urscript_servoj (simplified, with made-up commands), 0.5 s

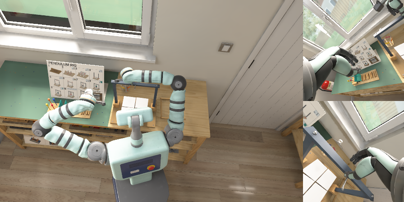R joints 150 49 -102 97 135 -110 123, 506 -71 350, -4 -13 -99, 94 -34 1, 35, tips 13 15 105, 20 63 105, 6 63 106. L joints 122 84 -41 127 149 -135 123, 380 200 420, 17 0 -98, -98 0 -17, 15, tips 12 -25 104, 20 -53 105, 5 -53 105. Torso joints 165. Base. Camera -348 122 1486, 50 -20 -84, -27 -96 7
right: servoj([2.6250, 0.8520, -1.7770, 1.6912, 2.3638, -1.9178, 2.1484])
right: rq_move(143)
right: set_thumb([0.013, 0.015, 0.105])
right: set_index([0.020, 0.063, 0.105])
right: set_middle([0.006, 0.063, 0.106])
left: servoj([2.1220, 1.4746, -0.7154, 2.2245, 2.6055, -2.3586, 2.1523])
left: rq_move(207)
left: set_thumb([0.012, -0.025, 0.104])
left: set_index([0.020, -0.053, 0.105])
left: set_middle([0.005, -0.053, 0.105])
set_torso([0.165])
set_base([0.000, 0.000, 0.0000])

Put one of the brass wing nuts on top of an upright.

right: servoj([2.4499, 1.1775, -1.6621, 1.7539, 2.1574, -1.7593, 1.8385])
right: rq_move(164)
right: set_thumb([0.013, 0.018, 0.105])
right: set_index([0.020, 0.060, 0.105])
right: set_middle([0.006, 0.060, 0.105])
left: servoj([2.1191, 1.4768, -0.7127, 2.2251, 2.6044, -2.3568, 2.1498])
left: rq_move(206)
left: set_thumb([0.012, -0.026, 0.104])
left: set_middle([0.005, -0.054, 0.105])
set_base([0.000, 0.000, 0.0003])
